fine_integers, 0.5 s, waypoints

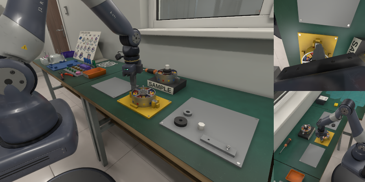R 463 72 56, 0 0 -100, 80 59 0, 0. Base. Camera 174 -464 343, 44 78 -45, 85 -52 -6
46262,7192,5614,-14161,-28037,-8,0,0,0,0

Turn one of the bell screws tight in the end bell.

45511,7500,5685,3493,-31213,10,30,25,-63,0
